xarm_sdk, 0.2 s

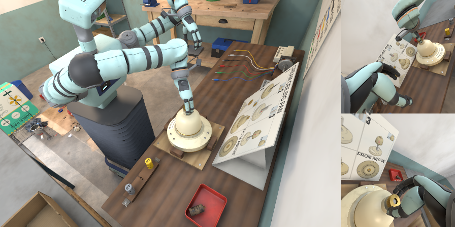R 572 -60 189, -1 0 -100, 55 -84 -1, 32, tips 10 12 105, 21 57 105, 5 57 105. L 478 217 294, 0 0 -100, -88 48 0, 56, tips 13 -5 105, 18 -73 105, 3 -74 105. Base. Camera 769 -467 646, -39 57 -72, 89 45 -13
right.set_servo_cartesian([572.3, -59.5, 188.5, -179.7, 0.2, 33.3])
right.set_gripper_position(341)
right.move_thumb(10.1, 12.4, 104.6)
right.move_index(20.6, 57.4, 105.4)
right.move_middle(5.5, 57.3, 104.8)
left.set_servo_cartesian([477.8, 217.3, 293.7, -179.9, -0.1, -118.7])
left.set_gripper_position(593)
left.move_thumb(12.8, -4.6, 104.6)
left.move_index(17.6, -73.2, 105.4)
left.move_middle(3.2, -73.6, 105.3)
base.move(0.0, 0.0, 0.0)

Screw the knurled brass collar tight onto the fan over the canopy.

right.set_servo_cartesian([586.4, -63.9, 187.1, -179.9, 0.2, 36.2])
right.set_gripper_position(402)
right.move_thumb(12.0, 11.6, 104.0)
right.move_index(20.6, 64.4, 105.4)
right.move_middle(5.5, 63.8, 105.3)
left.set_servo_cartesian([478.2, 216.5, 293.6, -179.9, 0.0, -118.8])
left.move_thumb(12.9, -4.7, 104.5)
left.move_index(17.6, -73.1, 105.4)
left.move_middle(3.2, -72.9, 105.2)
